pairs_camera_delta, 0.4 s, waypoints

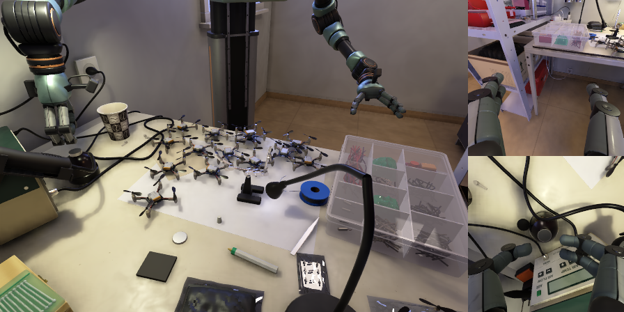R -368 -38 591, -2 87 49, 34 47 -81, 38, tips 0 -28 129, 12 27 130, -12 27 130. L 478 -149 879, -12 79 -61, -99 -5 14, 126, tips 0 75 145, 12 -74 147, -12 -74 147. Camera 1134, -1 -84 -55

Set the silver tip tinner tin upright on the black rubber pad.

R: position x=+2 y=+34 z=+24 rotation rx=+0.2 ry=+0.1 rz=-0.1 grip=+1 thumb thumb_x=+0 thumb_y=+0 thumb_z=+0 index index_x=+0 index_y=+0 index_z=+0 middle middle_x=+0 middle_y=+0 middle_z=+0 | L: position x=+0 y=+0 z=+0 rotation rx=-0.1 ry=+0.0 rz=+0.0
